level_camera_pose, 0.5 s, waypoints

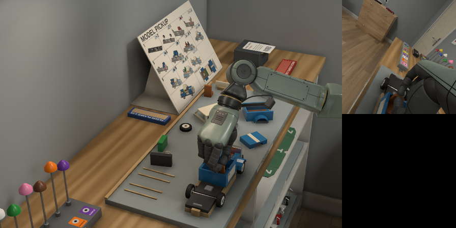R 112 847 1179, -5 100 -7, -56 -8 -83, 0, tips 23 44 128, 25 66 130, 8 54 76, -13 52 67. Camera 937, -1 50 87, 100 2 0
R528712545495600493444492417000t500500500i500500500m500500500r500500500

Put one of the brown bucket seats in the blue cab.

R528713545495600493444492417000t501505498i501494497
